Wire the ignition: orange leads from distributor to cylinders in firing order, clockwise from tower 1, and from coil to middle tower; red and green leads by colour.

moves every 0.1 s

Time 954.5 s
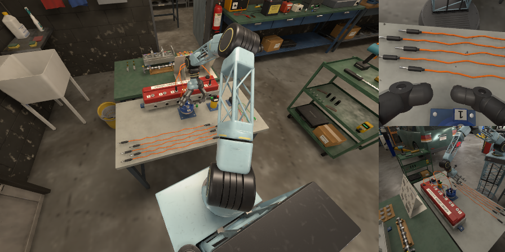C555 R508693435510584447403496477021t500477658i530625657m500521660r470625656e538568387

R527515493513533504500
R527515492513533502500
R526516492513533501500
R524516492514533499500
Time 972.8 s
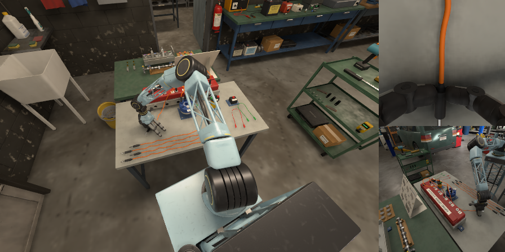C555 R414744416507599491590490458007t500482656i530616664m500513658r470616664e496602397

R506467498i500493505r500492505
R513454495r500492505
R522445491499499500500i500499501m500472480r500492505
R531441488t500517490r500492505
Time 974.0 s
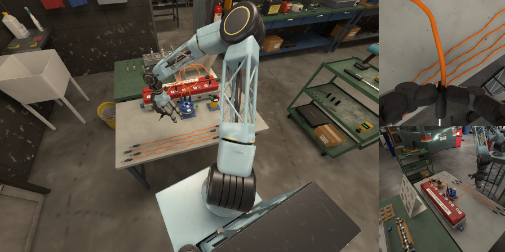C555 R453683405507599493591490461007t500483656i530608670m500514659r470595675e538550375

R546447502507498497500
R542449507512498495500
R538451514516497493500e509456448
R532454524521497491500e504464454
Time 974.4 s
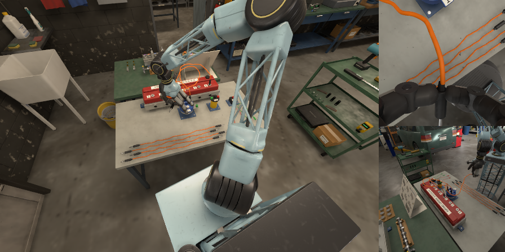C555 R471662408513599508592491462007t500483656i530608670m500513659r470595675e546531355

R525458535526497490500e492469459
R512467546529497490500e476476472
R499477551530497490500e465486489
R488489552528498490500e463501510
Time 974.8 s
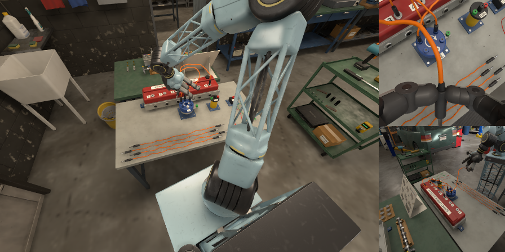C555 R477649426523587543593493463007t500483656i530608670m500514659r470595675e540522344

R483497551526498491500e464513524
R478504549525498492500e464522535
R473509549525498492500e462530542
R468514550525499493500e458539547
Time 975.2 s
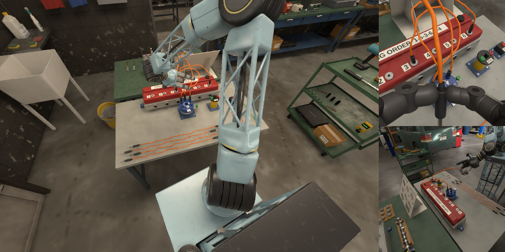C555 R470648446531565569593495464007t500483656i530608670m500514659r470595675e527529356

R466519549524499493500e455547549
R465523548524499493500e452553548
R465527545523499493500e450558545
R466531541522499493500e450561540
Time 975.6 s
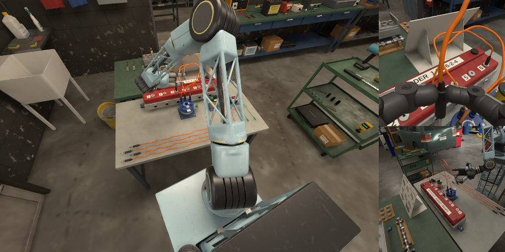C555 R457655465535538585593497463007t500483656i530608670m500513659r470595675e509548374

R469533537520499494500
R472538532519499494500
R475542528518499494500
R478545522515499495500
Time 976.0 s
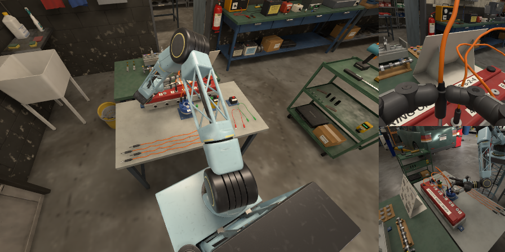C555 R446669479537513592593499463007t500483656i530608670m500513659r470595675e491573385

R484545515510499497500e465554511
R492543508e475542507
R497537503
R499527501501499500500
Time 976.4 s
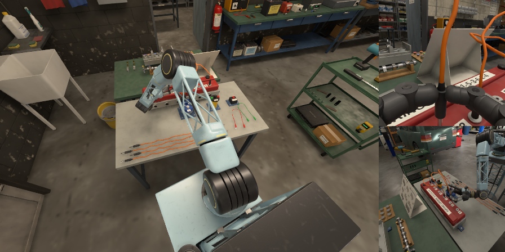C555 R442685484537504593593500463007t500483656i530608670m500513659r470595675e481591389

R499514500
hold
hold
hold
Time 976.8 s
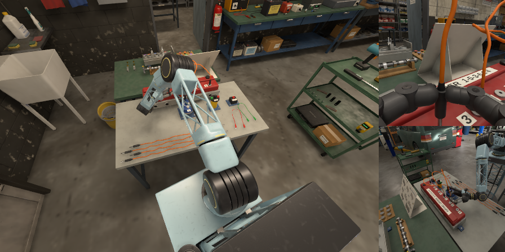C555 R441688484536503593593500464007t500483656i530608670m500514659r470595675e480594390

hold
hold
R500501500
R500503499499500501500
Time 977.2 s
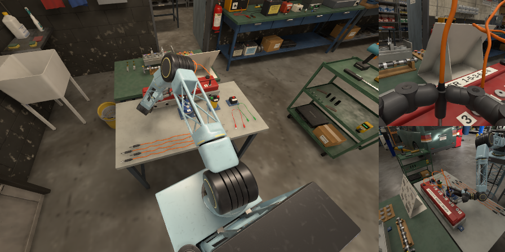C555 R441689484536504593593500464007t500483656i530608670m500514659r470595675e480594390

R500505499498500502500
R500505499498500502500
R501505500
R500506501
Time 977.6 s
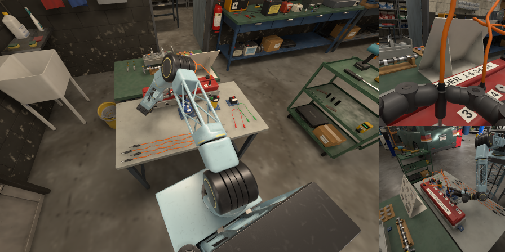C555 R441691483536506593593501464007t500483656i530608670m500514659r470595675e481594390

R501506502
R500506501
R500506501
R499506500
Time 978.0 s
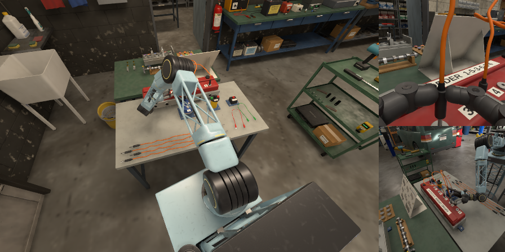C555 R441693484536506593593501463007t500483656i530608670m500514659r470595675e480596391

R500506499
R500506499
R501506500
R501507500
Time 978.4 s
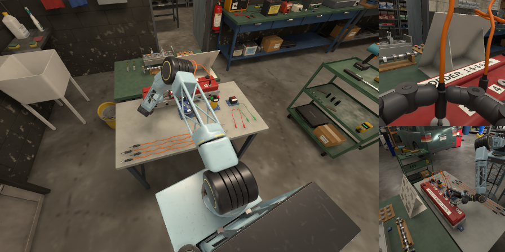C555 R441695484536506593593502464007t500483656i530608670m500514659r470595675e480598391

R501509500
R501509500
R500508500
R501510501
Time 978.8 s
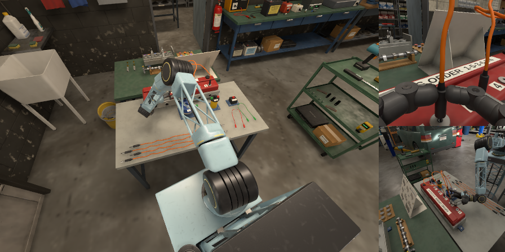C555 R441697484536506593593502464007t500483656i530608670m500514659r470595675e479600391

R501511501t500517489m500472481r500499501
R501513500t500517490m500471480
R501515501
R501512501
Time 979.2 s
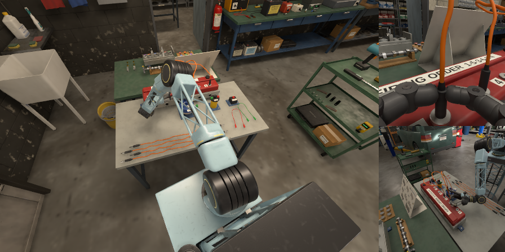C555 R441700484536506593593502464007t500483656i530608670m500514659r470594676e479602392

R501510501
R501511501
hold
hold
R501505501t500514491m500475483
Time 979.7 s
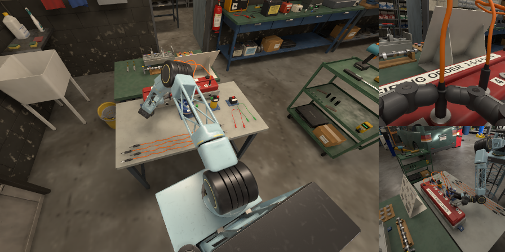C555 R441700484536506593593502464007t500483656i530608670m500514659r470594676e478603392

R500501500t500506497m500488494
R499499497t500499500m500499500
R497498493m500499500
R494495486m500500499
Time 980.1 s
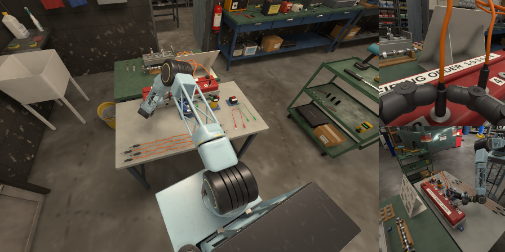C555 R441699482536507593593501464010t500482657i530608670m500515660r470594676e479601391

R492489479t500499499m500500499
R491473476t500497500i500505497m500504500r500509496
R492458476500500500500t500495501i500509494m500507501r500517491
R497451476497496501500i500511491r500520488
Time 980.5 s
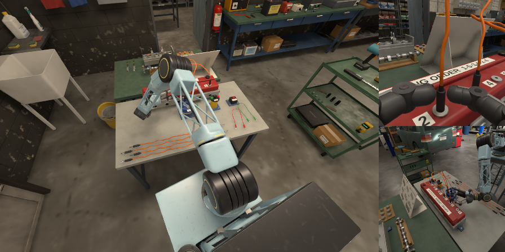C555 R438690473536506593593501464014t500480657i530612667m500517660r470603673e478592388

R506456476494491502500i500510492r500516489
R518469480489484502500i500509493r500514490
R527483483486478502500t500499501r500510492
R534493484484475501500i500502498
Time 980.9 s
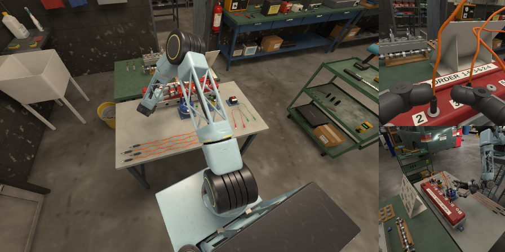C555 R442677465516519597599500483021t500477657i530623659m500521660r470622660e493567383

R538499483483475500500i500502498e570448483
R539502483483476499500i500503497e565453479
R540504485484477497500r500501499e557459476
R539506486485478496500i500504496e553466476
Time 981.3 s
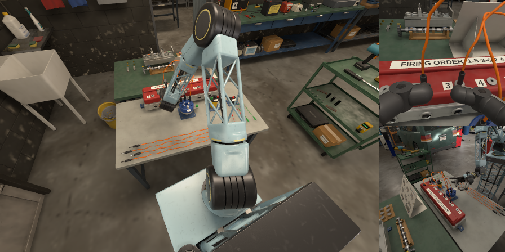C555 R456678459486539591599499516021t500476658i530622660m500521660r470624657e516549375

R539507486486479496500e555475478
R540508488487480495500
R539509489488481495500
R536509489489482494500
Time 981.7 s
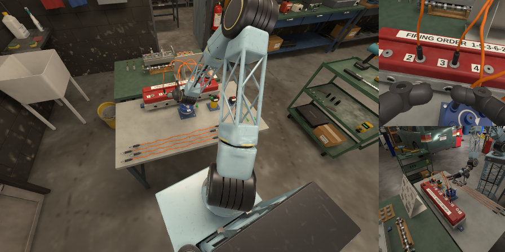C555 R470681453466555576591497542021t500477658i530622659m500521660r470625657e537541367

R535509489490483494500
R534509490490483494500
R533509490491483494500
R534510490491483493500
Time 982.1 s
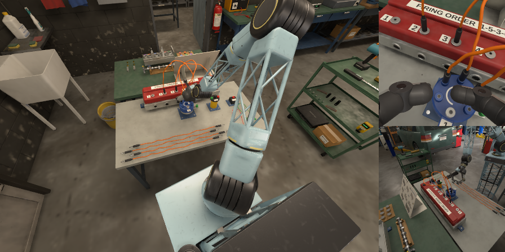C555 R483685448456567560579496562021t500477658i530622660m500521660r470625657e557541362

R535511490492483492500
R535511490492483491500
R538513490492482490500
R545515487492478488500
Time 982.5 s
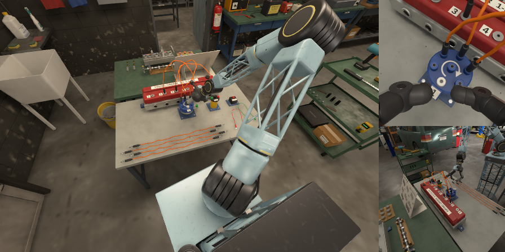C555 R496689443454578542562495579021t500477658i530622660m500521660r470625657e579548358

R553519485492474486500e562538487
R556521484493472484500e546532490
R554523483494472482500e528523496
R552524483496472481500
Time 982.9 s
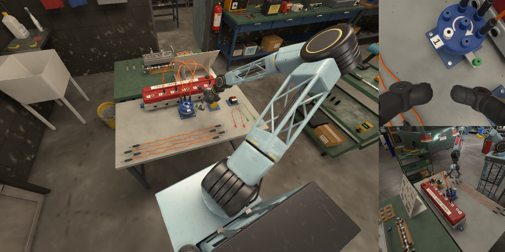C555 R517698436461590519528493596021t500477658i530622660m500521660r470625657e598560354

R551525483497472480500
R548527484499472480500
R543528485502472480500e487496508
R539530486504473480500e482494511
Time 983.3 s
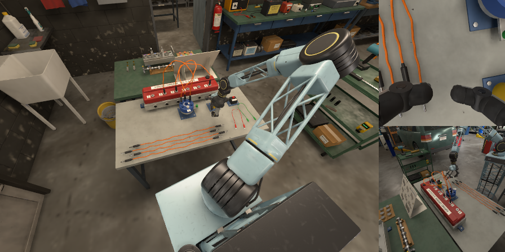C555 R537708430481598507488491599021t500477658i530622660m500521660r470625657e598561355

R534532487505474481500
R525533490505479485500
R517532494504485490500
R510530496502492494500e486509518
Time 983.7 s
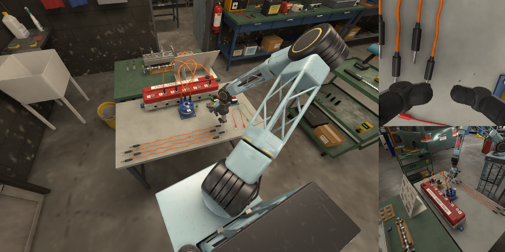C555 R548721426498599510458490590021t500477658i530622660m500521660r470625657e591560361

R505525499501497497500e492512515
R501515500e496508509
hold
hold
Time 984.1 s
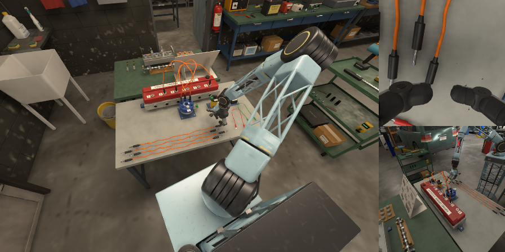C555 R549728425500599511455490589021t500477658i530622660m500521660r470625657e589564365

R499500500
hold
R502506499500504500500
R506514498500510500500
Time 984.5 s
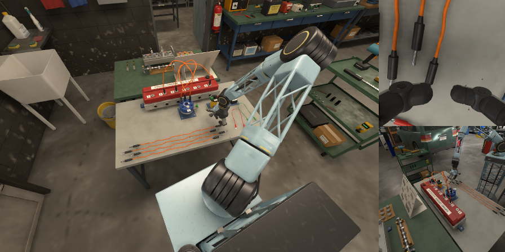C555 R549728426500599511457490590021t500477658i530622660m500521660r470625657e588564365

R510521497501515500500
R510523498501516500500e492510512
R507523498501512500500e494513512
R503523498500506500500e497516512
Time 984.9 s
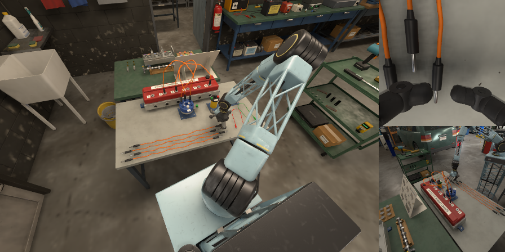C555 R553737425502599512475489596021t500477658i530622660m500521660r470625657e586568370

R501520499
R499515500
R497509500
R494504499
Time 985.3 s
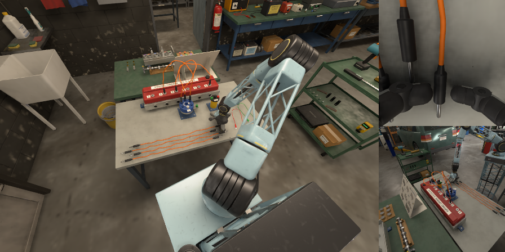C555 R553744424502599511477489597021t500477658i530622660m500521660r470625657e584573373

R491502498
R489501497
R489502498
R492502499
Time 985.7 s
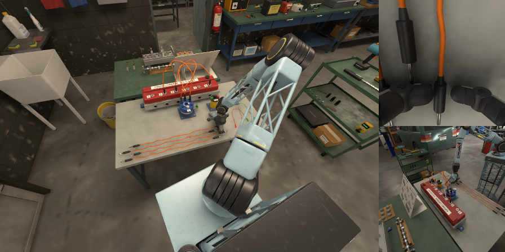C555 R549744424503599511476490597020t500478657i530622660m500521660r470625657e582572375

R495503499
Rt500498502
hold
Rt500497503
R499502500
Rt500499503i500503497m500497500
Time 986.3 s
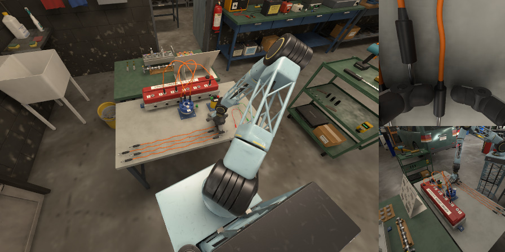C555 R548744423503599511476490597019t500478656i530622660m500521660r470625657e581572376

Rt500503502m500495500
Rm500495500
Rt500503502m500495500
Rt500499501m500499499
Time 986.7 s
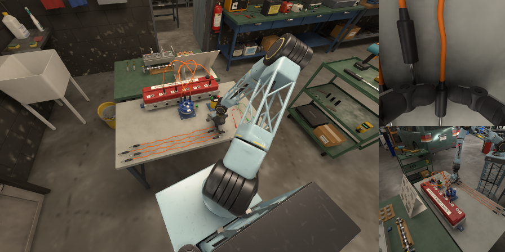C555 R548744423503599511476490597012t500481657i530621660m500517661r470625657e581572376

Rt500504498i500501499m500487493r500496503
R500502501t500511494i500498502m500477485r500493506
Rt500517490i500494504m500471479r500492506
R500499501i500493506m500473481r500492506
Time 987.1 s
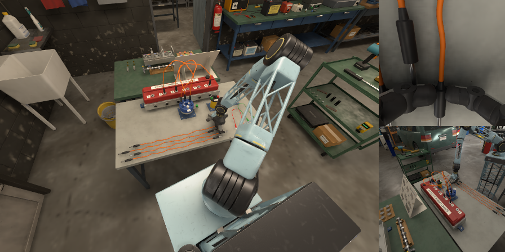C555 R548744423503599511477490597008t500482655i530618663m500513659r470619662e581572376

R500488501t500518491i500492506m500472481r500492506e503492494
R500475502500502500500i500492505r500492505e503482488
R500462505500509500500i500493505r500492505e501473483
R499457508500517500500i500494503m500471480r500492505e498471482
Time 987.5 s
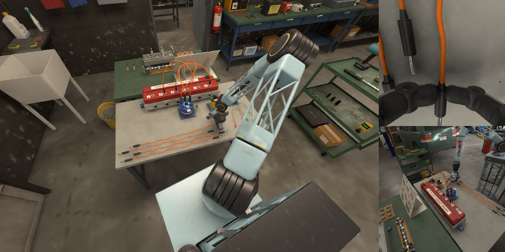C555 R548736424503599511481489598007t500483656i530608670m500514659r470609668e581566372

R499456515500524501500i500495503r500492504e497474483
R500459519500529503500i500497501r500492504e500480485
R500464523500530508500i500496502r500493504e512488483
R500468524502529512500e524495480
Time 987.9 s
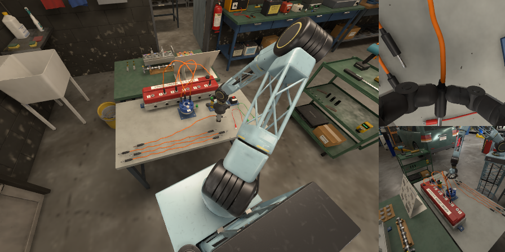C555 R548720431503599510518489598007t500483656i530603673m500514659r470599673e582557365

R502471524504527516500i500495502r500495503e530499477
R500472524506526517500e529499477
R500474525508525518500i500496502
R500475525510525517500i500496502
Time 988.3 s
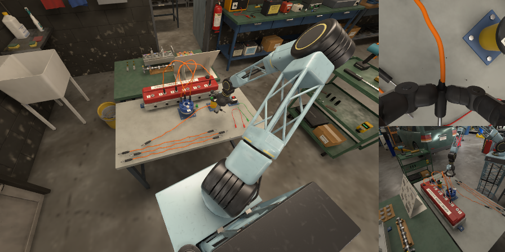C555 R548708441486597519554491583007t500483656i530597675m500514659r470595676e592556356

R501476525513524517500
R500476525515524516500
R500478525517524516500
R499479525518523515500
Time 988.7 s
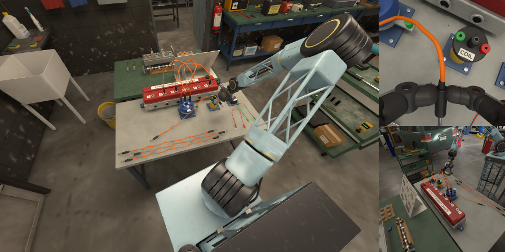C555 R547698452476587543581493559007t500483656i530594677m500514659r470595676e592551351

R498481524519521513500e459478510
R498482524520520511500e456483516
R499483524522520509500e459491520
R500484524524520508500
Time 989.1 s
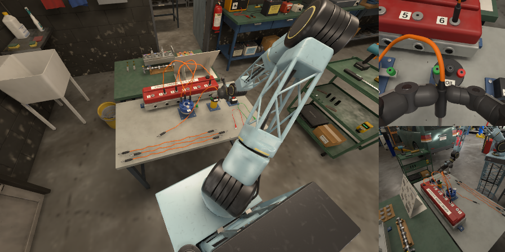C555 R547691462479568570595496532007t500484656i530594677m500514659r470595676e577544356

R499487524525518506500e488516523
R498489523526517505500e508532524
R499493523528512505500
R499497522530506504500e515553534
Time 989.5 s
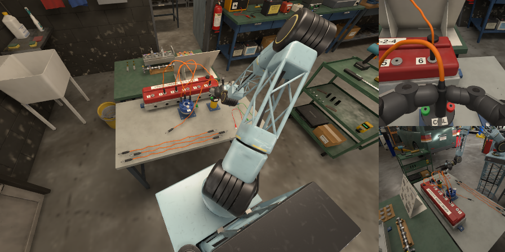C555 R547684473492539592600498509007t500484656i530594677m500514659r470595676e577554365

R498502520529501504500e508556536
R497508515525499503500e508558533
R498515509518499503500e510554526
R500521504510500501500e508543518
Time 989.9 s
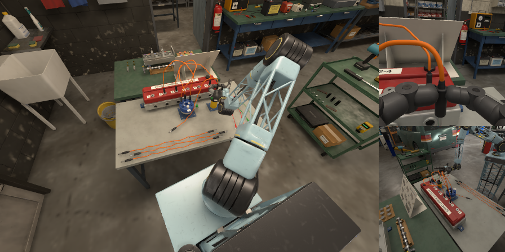C555 R547686479492507599600500508007t500484656i530594677m500514659r470595676e581574376

R498519502
R497511500
hold
hold
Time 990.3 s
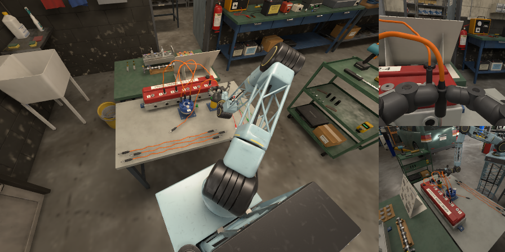C555 R546691480492503600600500508007t500484656i530594677m500514659r470595676e582581379

R500500499
hold
hold
R500501500
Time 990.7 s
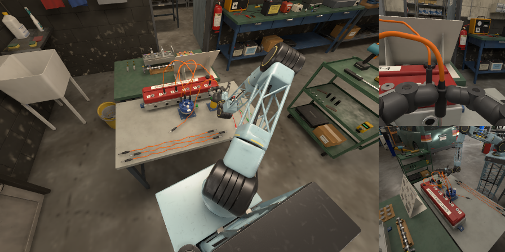C555 R546691480492504600600500508007t500484656i530594677m500514659r470595676e582581379

R500503499499500501500
R500505498
R500505498499500501500
R499506500
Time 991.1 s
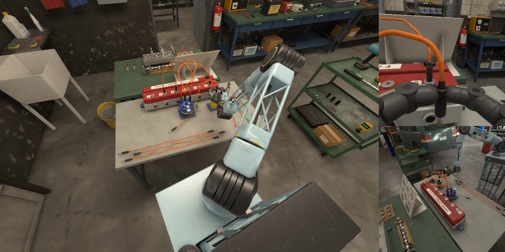C555 R546693479492505600600501508007t500484656i530594677m500514659r470595676e582582380

R499506501
R499506502
R500505502
R499505501
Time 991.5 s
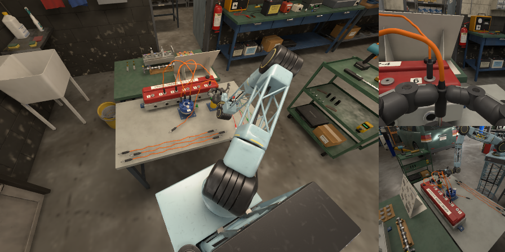C555 R546695480492505600600501508007t500484656i530594677m500514659r470595676e582584380

R499506500
R499506499
R500506499
R500506500
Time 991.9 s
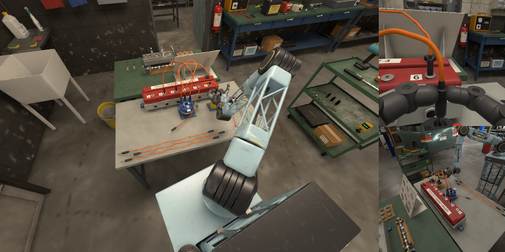C555 R546697480492505600600501508007t500484656i530594677m500514660r470595676e582586381

R500506500
R500507500
R500508500
R500507500
